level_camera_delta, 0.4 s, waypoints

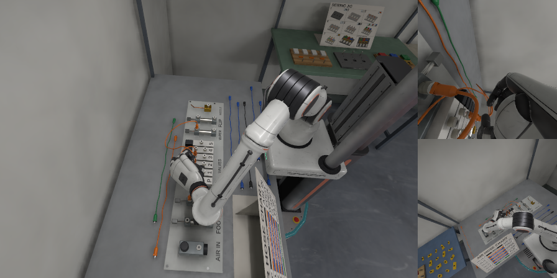R -27 789 461, 26 53 81, -91 -14 38, 10, tips 25 45 155, 25 89 157, 9 62 105, -14 57 94, -30 56 84. Base. Camera 903, 5 80 59, 100 -6 0

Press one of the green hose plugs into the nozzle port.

R487422527491512514517t499488500i499510499m500500499r500500500l500500500 B500500500
